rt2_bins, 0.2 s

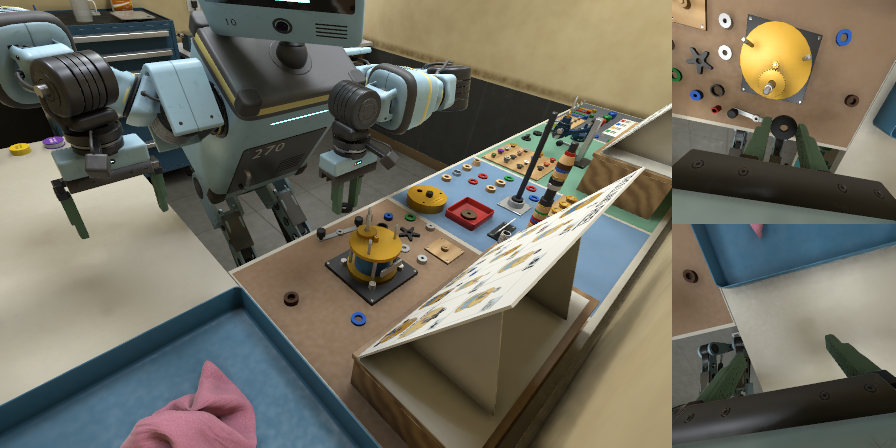R 295 -439 211, 0 0 -100, 0 -100 0, 110. L 422 -66 153, 0 0 -100, 0 -100 0, 35. Base. Camera 862 -513 577, -57 55 -61, 66 75 6

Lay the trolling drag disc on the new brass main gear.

0 128 128 128 128 128 128 0 147 142 146 128 128 128 197 128 128 128
